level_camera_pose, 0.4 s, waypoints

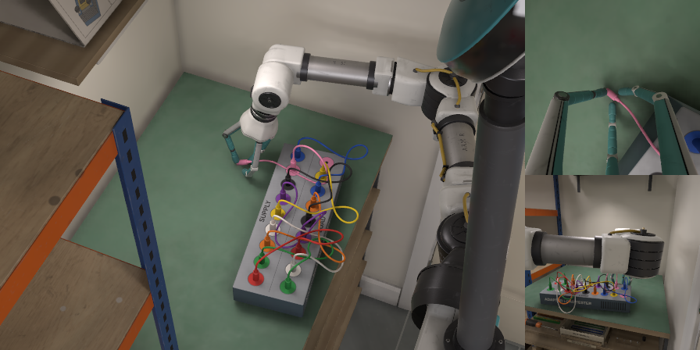R -52 1471 1172, -23 97 9, 90 24 -35, 25, tips 0 -18 199, 17 10 200, -17 9 200. Base. Camera 1486, -1 79 61, 100 1 0
R487868543477597509590524465025t500500500i500500500m500500500 B500500500

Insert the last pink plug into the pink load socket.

R487869543472595511589531465021t500499501i496497499m504498499
